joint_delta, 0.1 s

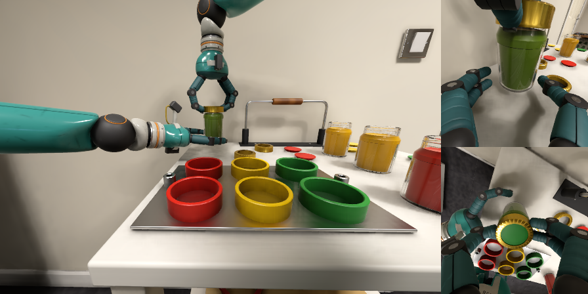R joints 146 53 -117 77 125 -76 124, 599 -146 923, 0 0 -100, 15 -99 0, 48, tips 0 -34 135, 12 30 132, -12 32 132. L joints 91 42 -73 90 132 0 29, 597 -139 845, 36 -92 -16, -93 -37 -1, 78, tips 0 49 145, 12 -47 146, -12 -47 147. Torso joints 356. Base. Camera 180 -30 927, 92 -31 -25, -32 -95 0

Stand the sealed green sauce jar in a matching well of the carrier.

R541536495544506481472485t500531485i500480492m500476490 L502500497501501502501501t500500500i500500500m500500500 B500500500
